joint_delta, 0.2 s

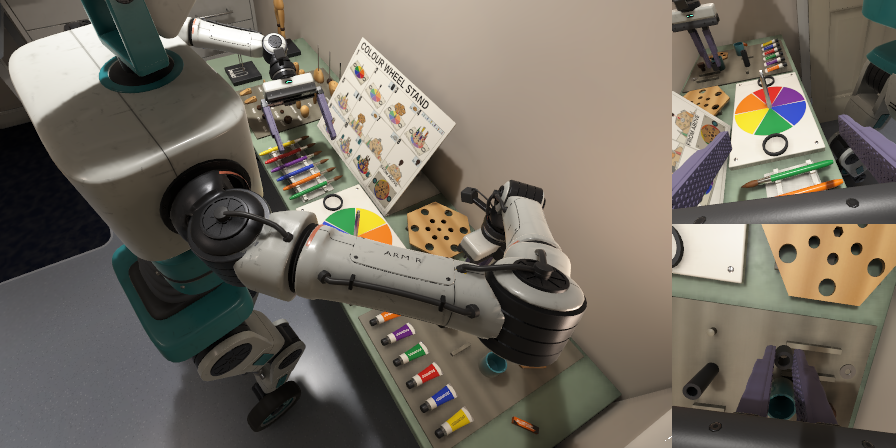R joints 99 59 -123 89 -85 64 -50, 474 -391 67, 1 0 -100, 98 -21 1, 21. L joints 60 57 -78 97 136 -64 91, 384 97 165, -25 -85 -47, -96 29 0, 128. Torso joints 373. Base. Camera -13 -482 787, 38 44 -82, 77 -63 2

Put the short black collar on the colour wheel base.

R539501502589485532586490 L501501500500500500501500 B500500500
